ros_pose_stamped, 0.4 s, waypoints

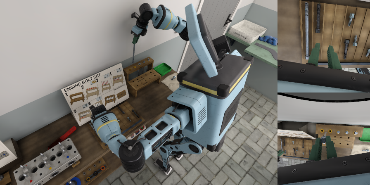R 560 70 414, 25 10 -96, 17 -98 -6, 13. L 374 514 81, 13 -10 -99, -25 -97 6, 21. Base. Camera -86 753 1002, 42 -50 -76, -71 -70 7
right_pose: {position: {x: 0.5598, y: 0.0702, z: 0.4142}, orientation: {x: -0.987, y: -0.082, z: -0.129, w: 0.039}}
right_gripper: {position: 0.0129}
left_pose: {position: {x: 0.3739, y: 0.5141, z: 0.0806}, orientation: {x: 0.989, y: -0.126, z: 0.071, w: 0.039}}
left_gripper: {position: 0.0208}
base: {forward: 0.0000, left: 0.0000, turn_left: 0.000}

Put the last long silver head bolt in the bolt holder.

right_pose: {position: {x: 0.5667, y: 0.0598, z: 0.4042}, orientation: {x: -0.988, y: -0.073, z: -0.134, w: 0.012}}
right_gripper: {position: 0.0000}
left_pose: {position: {x: 0.3598, y: 0.5632, z: 0.0532}, orientation: {x: 0.999, y: -0.051, z: 0.005, w: 0.006}}
base: {forward: 0.0001, left: 0.0002, turn_left: 0.000}
